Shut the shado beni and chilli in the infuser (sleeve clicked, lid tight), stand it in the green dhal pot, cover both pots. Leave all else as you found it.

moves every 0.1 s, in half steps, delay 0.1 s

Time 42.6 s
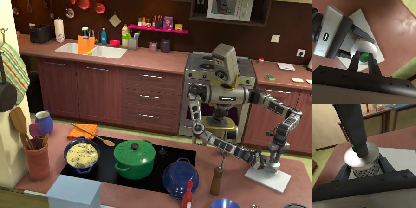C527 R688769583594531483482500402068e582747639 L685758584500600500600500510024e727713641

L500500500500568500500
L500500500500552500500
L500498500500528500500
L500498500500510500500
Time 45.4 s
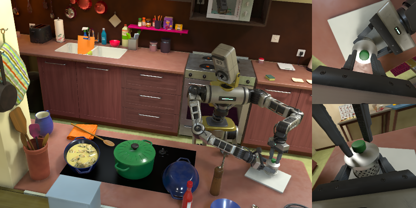C527 R687769583594531483482500402068e582747639 L685757583498600491450507586040e730714643

L500496500490404508500
L500500496472414514500
L500504494450426518500
L502506496438436520500
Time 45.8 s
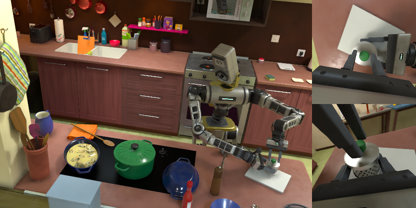C527 R687769583594531483482500402068e582747639 L685757582500595469404509528040e736717648

L502504496436444521500
L500502498448456518500
L498500498462470512470
L500500498480484506500
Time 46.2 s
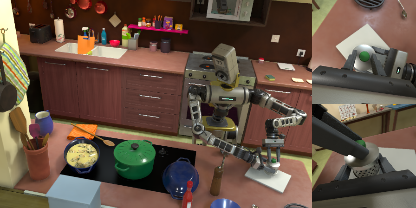C527 R687769583594531483482500402068e582747639 L685757582504578438400501495040e742721655

hold
hold
hold
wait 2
L500500500500512500500
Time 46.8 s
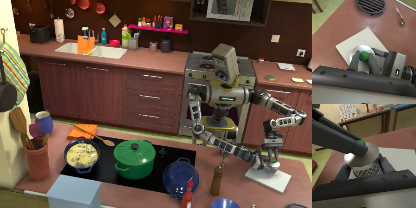C527 R687769583594531483483500402068e582747639 L685757582506575434400500491024e743723656

L500500500500526500500
L500500500498532500500e522488526
L498500500498534500500
L498500500500534500500
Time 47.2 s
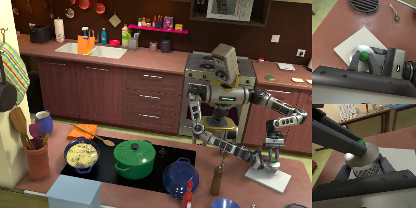C527 R688769583593531483482500402068e582747639 L685757582496574433400500505024e746722659

L498500500500532500500
L498500500500524500500
L498500500500516500500
L498500500500512500500
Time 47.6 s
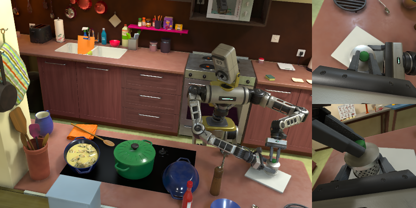C527 R688769583593531482481500402068e582747639 L684757582483575436403500526024e749721663

L500500502500510500500
L500500502500510500500
L500500500500510500500
L498500500500510500500
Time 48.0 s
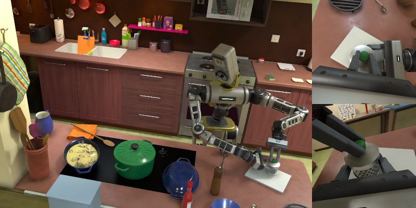C527 R688769582593531482481500402068e581747639 L684757582479574437405500532024e750720664

L500500502500510500500
L500500502500510500500
L500500502500508500500
L500500500500508500500
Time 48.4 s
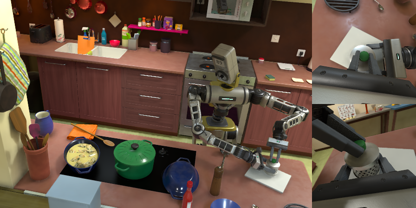C527 R688769583593531482481500402068e581747639 L684757582475574438407500537024e750720665

L498500502500510500500
L498500502500514500500
L498500502500518500500
R500500500500500500500 L500500500500496500500
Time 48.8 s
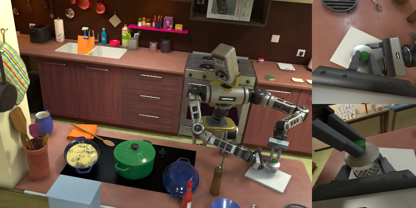C527 R688769582593531482481500402068e581747639 L684757582472574439409500541024e751720666

hold
hold
L502500498
hold
R502500498500502500524
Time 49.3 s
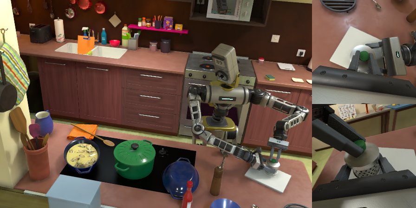C527 R687769583593531483482500402068e581747639 L684757582473574439409500541024e751720666

hold
hold
hold
R486496502
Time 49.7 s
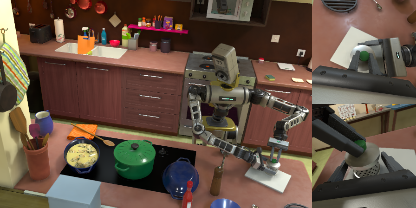C527 R688769582593531482481500402092e582747639 L684757582473574439408500540024e751720666

R466486506
R438476506500502500500 L498488500
R416468509502506502500 L500464500
R402468503504516504500 L488442508
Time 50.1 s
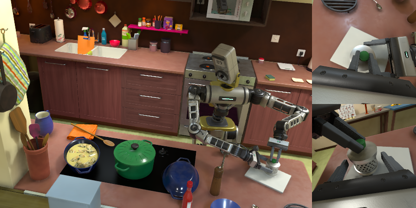C527 R681766583593531481480500402092e573746639 L684757582473575439408500540024e751720665

R396468495506526504500 L466430522
R396472489506532506497 L444436534
R402474489508532506500e412448519 L430454543
R406474491510532504500e430488531 L422468549
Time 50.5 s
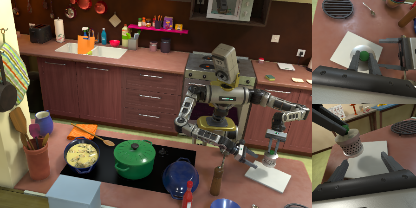C527 R658759583587535466463502407089e549734639 L678743586474574439408500540024e749716662

R404476487510536506500e436506539 L418472551500502500500
R400474485508538506495e444504538 L424476547
R400474485508538506500e448500538 L442482536
R400474487508538506500e452492536 L462488524
